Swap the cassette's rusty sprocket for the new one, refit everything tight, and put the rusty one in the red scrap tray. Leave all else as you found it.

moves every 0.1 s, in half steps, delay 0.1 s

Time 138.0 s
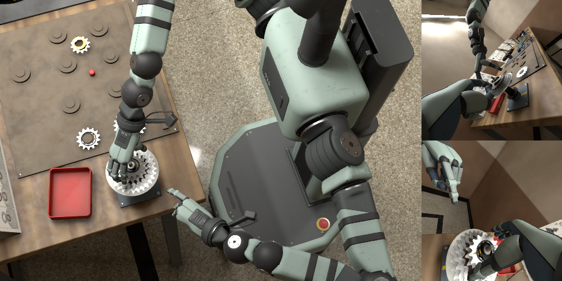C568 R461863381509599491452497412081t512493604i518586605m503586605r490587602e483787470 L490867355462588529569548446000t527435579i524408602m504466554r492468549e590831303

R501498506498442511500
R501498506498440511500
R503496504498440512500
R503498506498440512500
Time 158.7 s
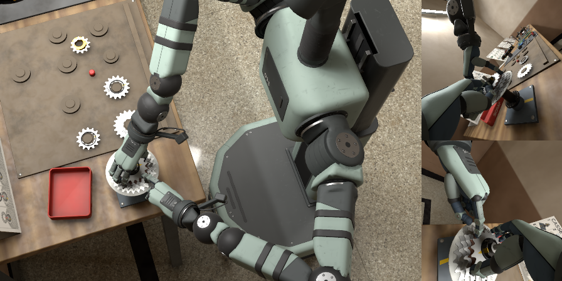C568 R461869381495600502439499421071t513499605i517583606m503582606r489580602e496778453 L474874367462588529569548447000t527435579i523412604m504466554r492468549e565822302

L526484484i501496498
L542480471
L554476461
Rt498506500r501498500 L558474458
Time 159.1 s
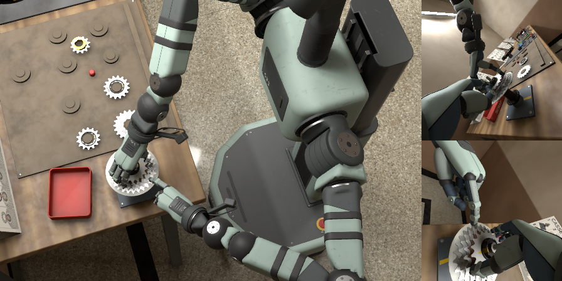C568 R461869381495600502439499421071t513499605i517583606m503582606r489580602e496778453 L482870360462588529569548447000t527435579i524409602m504466554r492468549e579825301

L551478465i500499500
L537484476
L518492489
hold
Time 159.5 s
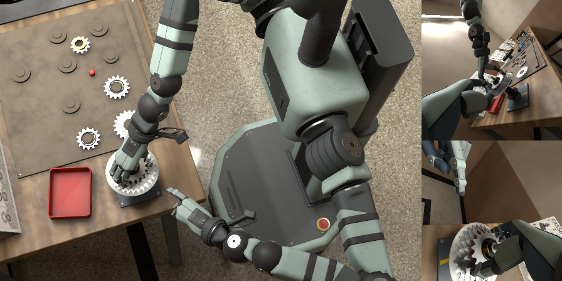C568 R461869381495600502439499421071t512499604i517583606m503582606r490580602e496778453 L491867355462588530569548447000t527435579i524407602m504466554r492468549e591832303

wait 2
Rt500506501m500497500
hold
R500498502498500498500
R501496504495500495500
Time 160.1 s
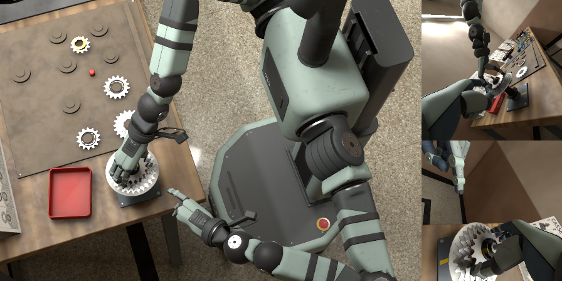C568 R461869381495600502439499421071t512499604i517583606m503582606r490580602e496778453 L490867354462588529569548446000t527435579i524408602m504466554r492468549e591832303

R501496504492500491500
R501496504491500491500
R501496504491500493500
hold
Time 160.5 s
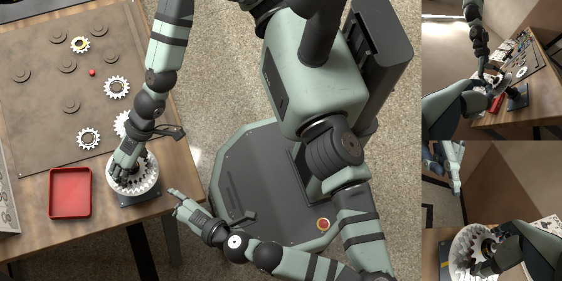C568 R461869381501600496439498421071t513499605i517583606m503582606r490580602e493779457 L490867355462588529569548446000t527435579i524408602m504466554r492468549e591832303

hold
hold
hold
R500496502495500495500
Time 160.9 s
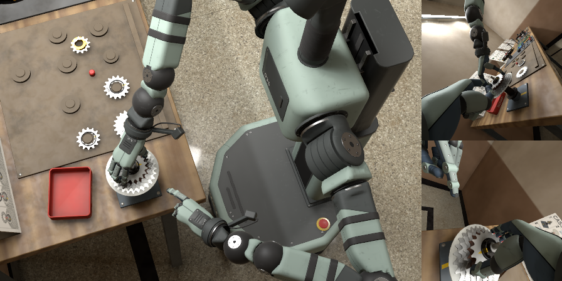C568 R461869381502600495439497421071t513499605i517583606m503582606r490580602e493779458 L490867354462588529569548446000t527435579i524408602m504466554r492468549e591832303

R498494502492500489500
R499494504492500489500t501506501i499500500r500497501
R501494504492500491500
hold
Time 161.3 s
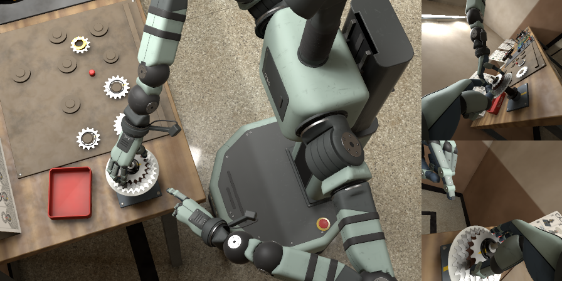C568 R460868381509599490438497421071t513499605i517583606m503582606r490579602e490781462 L490867355462588529569548446000t527435579i524408602m504466554r492468549e591832303

Rt500506500i500499500r500499500
hold
hold
R500494502
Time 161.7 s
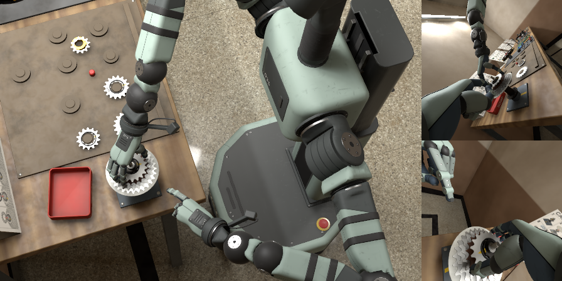C568 R461868381510599489438498421070t513499605i517583606m503581606r490579602e490781462 L490867355462588529569548446000t527435579i524408602m504466554r492468549e591832303

R500492502
R501490504
R503490504m501498499
Rt499506501
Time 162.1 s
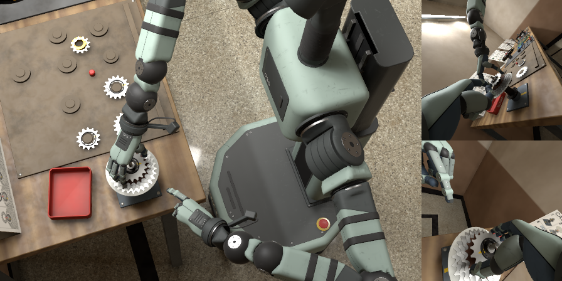C568 R461866381510599489439497421070t513500604i517583606m503581606r490578602e490780462 L490867355462588529569548446000t527435579i524408602m504466554r492468549e591832303

R500498502
hold
hold
R500494502
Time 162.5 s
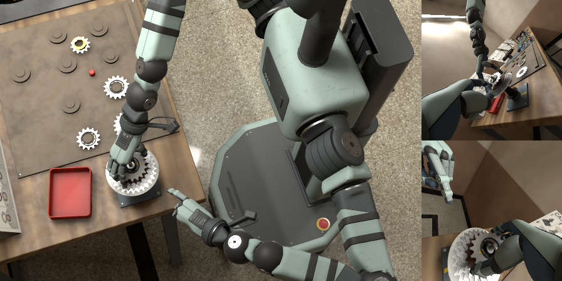C568 R461866381510599489438498421070t513500605i517584606m504581605r490578602e490780462 L490867355462588529569548446000t527435579i524408602m504466554r492468549e591832303

R500490502
R503486504
R503486504
hold
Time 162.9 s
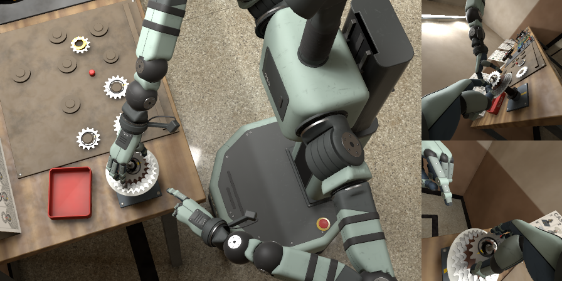C568 R461864381510599489438497421069t513500605i517584606m504581605r490578602e491779463 L490867354462588529569548446000t527435579i524408602m504466554r492468549e591832303

Ri500497501
Rt501505500
hold
R501498504498500498500
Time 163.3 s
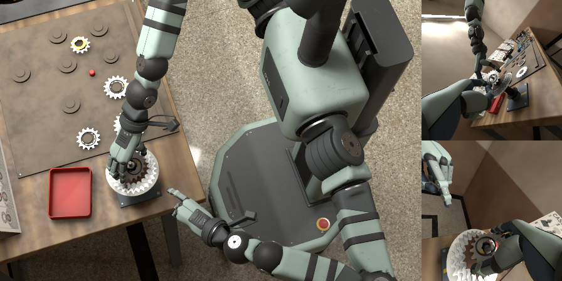C568 R461864381510599489438497421069t513501605i517585606m504580605r490578602e491779463 L490867355462588529569548446000t527435579i524408602m504466554r492468549e591832303

R501498504495504493500
R499500504492508485500
R499500504486510478500
R499502504484512474500
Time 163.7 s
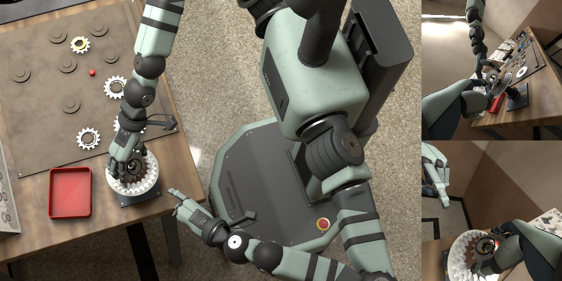C568 R461864381517597484435499424068t513502605i518584606m504580605r490578602e488782467 L490867354462588529569548446000t527435579i524408602m504466554r492468549e591832303

R497502505482518475500i500496501m499498501
R499502504482520477500t499503500i500498500m500497501
R501502506482522479500
R501502504485518484500t499500500i500503499m500497500r500497500
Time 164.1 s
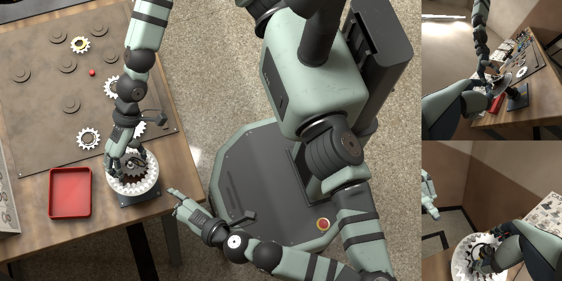C568 R460864381532589468426502433060t513506605i517580607m503578605r490578602e483787473 L490867355462588529569548446000t527435579i524408602m504466554r492468549e591832303

Rt500502500i500500499m500495500r500496500
Ri500499499r500495500
Rm500495500r500495500
Rt500502500i500497500m500495500r500495500
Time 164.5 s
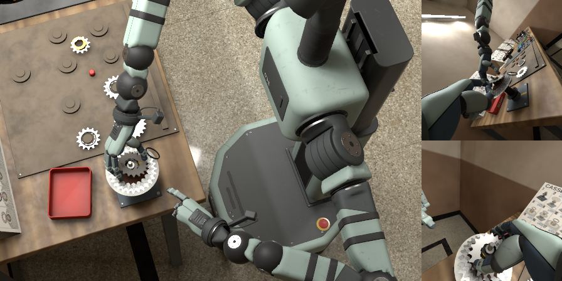C568 R460864381534586461422503438056t513508605i517580606m504573606r490573602e482788474 L490867355462588529569548446000t527435579i524408602m504466554r492468549e591832303

Rt500502500i500496500m500495500r500495500
Rt500502500i500495500m500495500r500495500
Rt500502500i500496500m500495500r500495500
Rt500503500i500496500m500495500r500495500
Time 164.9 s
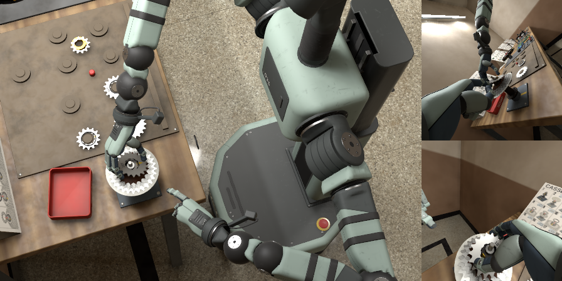C568 R460864381534586462422503437049t513510605i517575605m504567606r490567602e482788474 L490867355462588529569548446000t527435579i524408602m504466554r492468549e591832303

Ri500496500m500495500r500495500
Rt500503500i500496500m500495500r500495500
Rt500504500i500496500m500499500r500495500
Rt500504500i500496500r500495500
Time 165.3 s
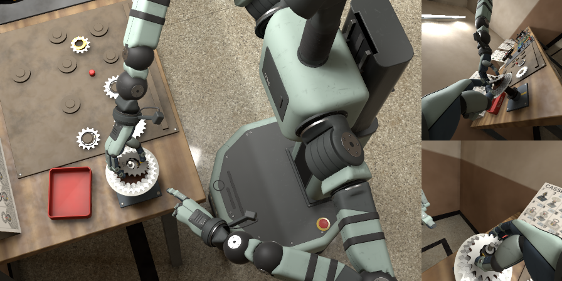C568 R460864381534586462422503437042t513512605i517571605m504563606r490562602e482788474 L490867354462588529569548446000t527435579i524408602m504466554r492468549e591832303

Rt500504500i500495500r500495500
Rt500505500i500495500r500499500
Rt500505500i500495500
Rt500506500i501500500
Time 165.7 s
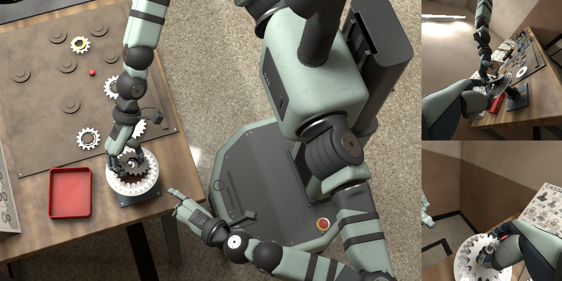C568 R460864381534586462422503437034t513518605i517566606m504563606r490558603e482788474 L490867355462588529569548446000t527435579i524408602m504466554r492468549e591832303

Rt500506500i500501500
Rt500506500
Rt500505500
Rt500506500
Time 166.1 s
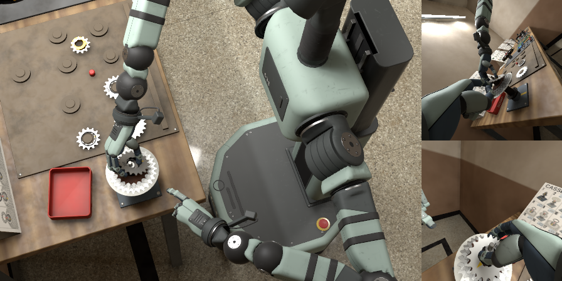C568 R460864381534586462422503437028t513524605i517567606m504564606r490559603e482788474 L490867355462588529569548446000t527435579i524408602m504466554r492468549e591832303

Rt500506500
Rt500506500
Rt500506500
Rt500503499i500498500m500498500
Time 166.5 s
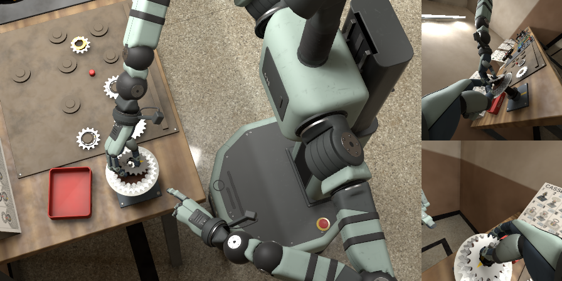C568 R460864381534586462422503437023t513530605i517567606m504564606r490559603e482788474 L490867355462588529569548446000t527435579i524408602m504466554r492468549e591832303

Rt500501499i500499500m500499500
Rt500499500i500499500m500499500
Rt500499500i500501500m500501500r500501500
Rt500498500i500502500
Rm500502500r500502500
Rt500497500i500503500m500502500r500502500
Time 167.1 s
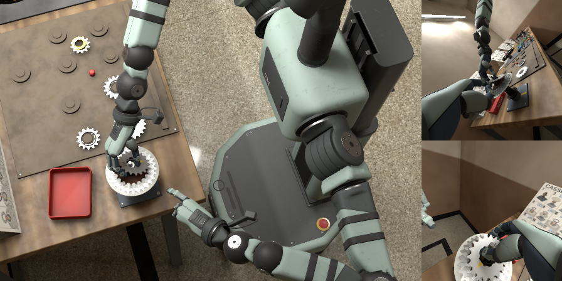C568 R460864381534586462422503437026t513528605i517568606m504565606r489560603e482788474 L490867355462588529569548446000t527435579i524408602m504466554r492468549e591832303

Rt500494500i500505500m500505500r500506500
Rt500488500i500508500m500508500r500509500
Rt500483499i500510499m500510499r500510500
Rt500482499i500511500m500511499r500510500
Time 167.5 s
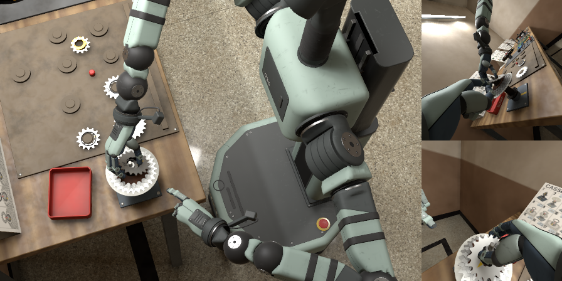C568 R460864381534586462422503437044t513517605i518576606m504572606r489569603e482788474 L490867354462588529569548446000t527435579i524408602m504466554r492468549e591832303

Rt499484499i500511499m500511499r500510499
Rt499487500i500510498m500511500r500510499
Rt500488500i500510496m500511500r500511500
Rt500489499i500511495m500511498r500510500
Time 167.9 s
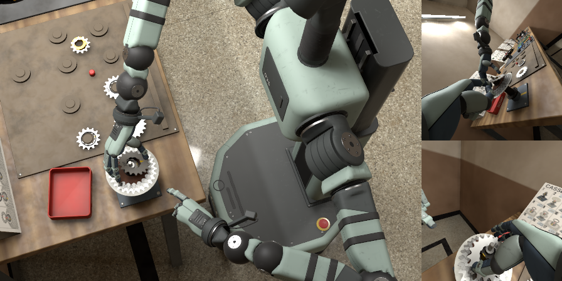C568 R460864381534586462422503437073t512501605i518588604m503585605r489580602e482788474 L490867355462588529569548446000t527435579i524408602m504466554r492468549e591832303

Rt500489498i500511494m500511496r500510499
Rt500491497i500509494m500508495r500508498
Ri500504497m500504498r500505499
Rm500501500
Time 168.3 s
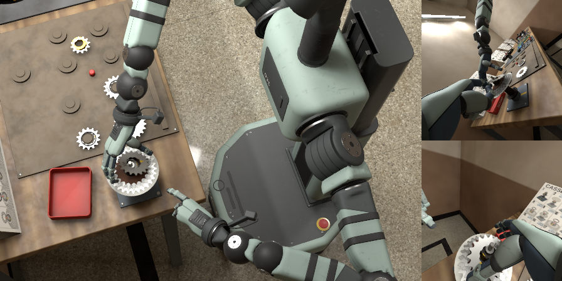C568 R460864381534586462422503437081t512487602i518601597m503597601r489592601e482788474 L490867355462588529569548446000t527435579i524408602m504466554r492468549e591832303

Ri500498501m500499501
Ri500497502m500497501
Ri500497502m500497501
Ri500497502m500497502
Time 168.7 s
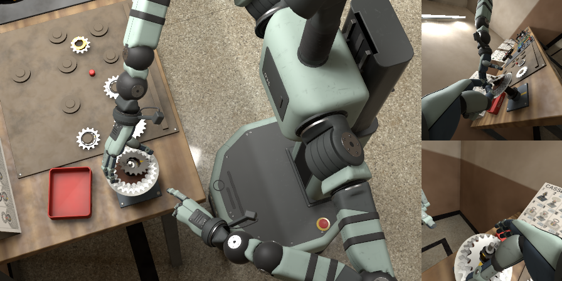C568 R460864381534586462422503437081t513487602i518598599m503595602r489593601e482788474 L490867355462588529569548446000t527435579i524408602m504466554r492468549e591832303

Ri500497502m500497502
Ri500497502
Ri500497502
R502486502506490509500i500497502
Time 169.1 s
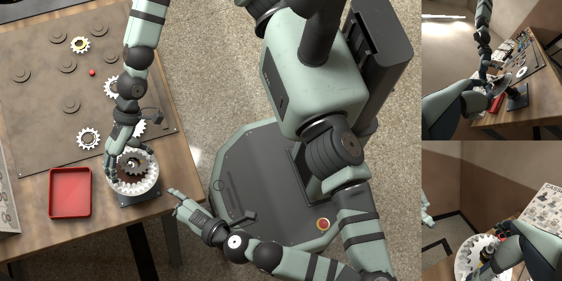C568 R460864381534586462422503437081t513487602i518595601m503592604r489593601e482788474 L490867355462588529569548446000t527435579i524408602m504466554r492468549e591832303

R504470501514480522500i500499501r500499500
R504462499519470531500i500498501
R506460501522462535500t500504501i500497501m500498500
R505474503513454530500t500500501i500498501m500500501
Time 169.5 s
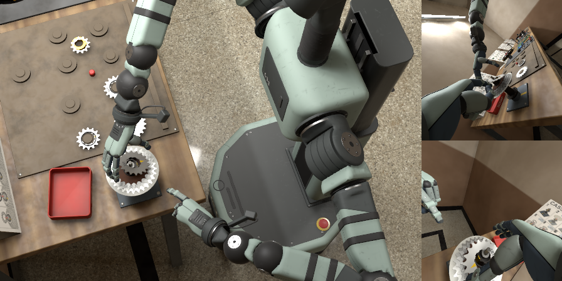C568 R461858381521596480438497422081t513488602i517592602m503591604r489592601e489780470 L491867354462588529569548446000t527435579i524408602m504466554r492468549e591832303

R503490506500446522500t500502501i500498501m500499500
R501500508495440517500t500499500i500500501m500501500
R499500508495438517500
R503500506495438517500
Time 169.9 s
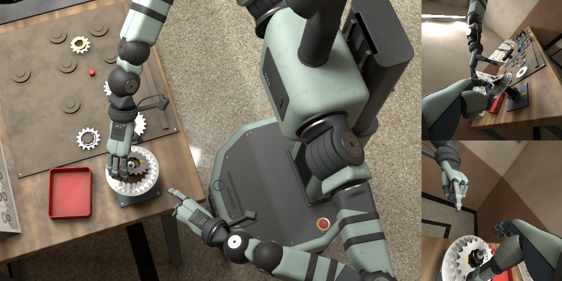C568 R460857382513598486478489403081t513488603i517592603m503591604r489592601e487782471 L490867355462588529569548446000t527435579i524408602m504466554r492468549e590832303

R505500505495440517500
R505502507495440517500t500499500
R503504508494440515500
R501504508496440515500
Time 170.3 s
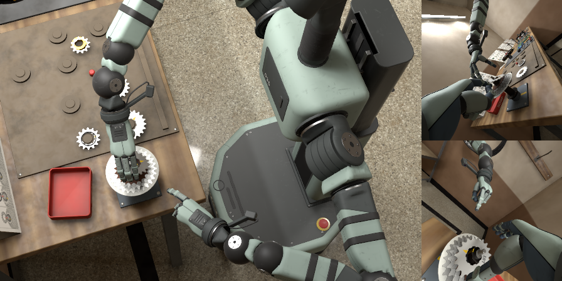C568 R461857383506599487525486404081t512487602i517591603m503592604r489592601e484786469 L491867354462588529569548446000t527435579i524408602m504466554r492468549e591832303

R501502508497440517500
R503502508495440517500
R503504508495440517500
R504510510493444519500
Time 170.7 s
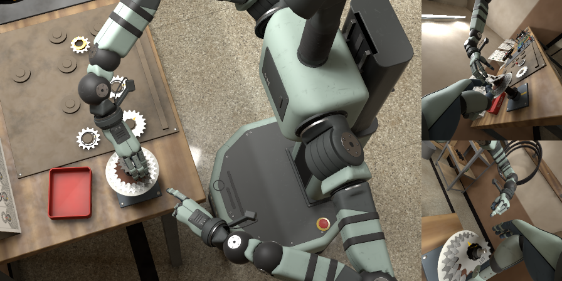C568 R461858384499599485567489426081t512487602i517591603m503592604r489592601e482791463 L490867355462588529569548446000t527435579i524408602m504466554r492468549e591832303

R506516513489448522500
R507516515487458520500
R507514515488472516500
R506510511491486509500
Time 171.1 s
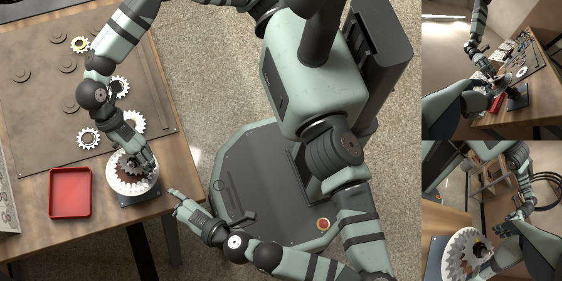C568 R461862386491597476588496452081t512487602i517591603m503592604r489592601e482791460 L490867355462588529569548446000t527435579i524408602m504466554r492468549e591832303

R503502504497496505500
hold
hold
R501508504498502500500
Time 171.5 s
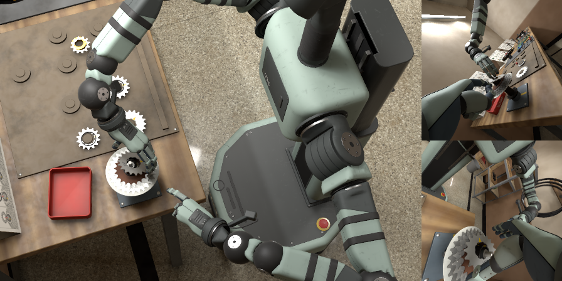C568 R462862386489596474589497454081t512487602i517591603m503592604r489592601e483790460 L490867354462588529569548446000t527435579i524408602m504466554r492468549e591832303

R499516504496504501500
R498520502496504501500
R498518502498504502500
R500512500498502502500
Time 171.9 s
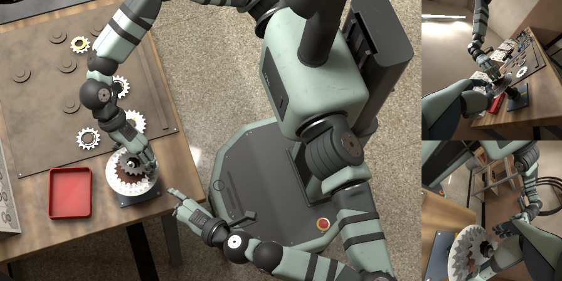C568 R461866386488595473587497451081t512487602i517591603m503592604r489592601e482791460 L490867355462588529569548446000t527435579i524408602m504466554r492468549e591832303

R502506500
hold
hold
hold
Rt500505502i500496502m500496501r500497501
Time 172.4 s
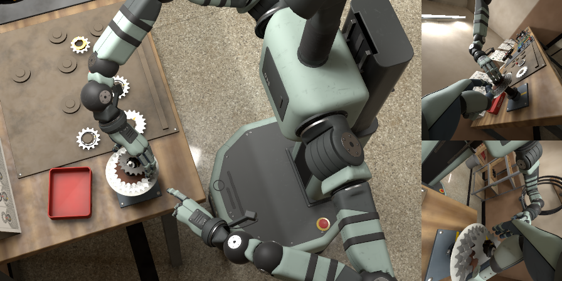C568 R461867386487595472587497451081t512487602i517591603m503592604r489592601e482792459 L490867355462588529569548446000t527435579i524408602m504466554r492468549e591832303

Rt500506502i500494502m500495501r500496501
Rm500495501
Ri500496501m500495500r500495500
Rt500503501i500501500m500495500r500494500
R500500502t500505500i500504499m500495500
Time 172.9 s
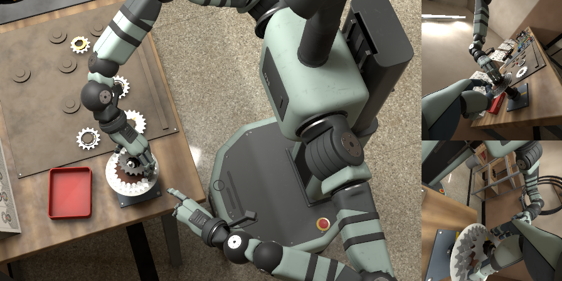C568 R461867386487595472587497451078t513493604i517582606m503585605r489586602e482792459 L490867355462588529569548446000t527435579i524408602m504466554r492468549e591832303

Rm500495500r500494500
Rt500504500m500499500r500494500
Rt500504500r500494500
Ri500499500m500499500r500499500
